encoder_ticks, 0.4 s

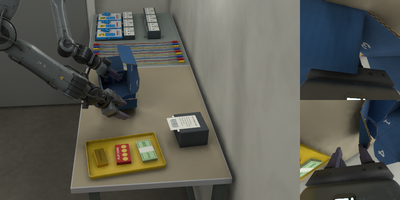R joints -29 25 -9 83 -23 0 41, 282 -256 77, 57 42 -70, -10 88 46, 52. L joints -8 7 -71 55 56 -17 44, 273 82 36, 76 7 -65, -10 99 -1, 7. Torso joints 701. Base. Camera 254 -1438 913, 9 83 -56, 99 -11 0
1714,2336,1951,2991,1784,2046,2519,52,1959,2122,1243,2674,2686,1852,2548,7,701,0,0,2048

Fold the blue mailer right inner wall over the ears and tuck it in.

1628,2238,1823,3208,2155,1771,2205,52,1962,2108,1243,2638,2688,1868,2559,5,699,0,0,2048
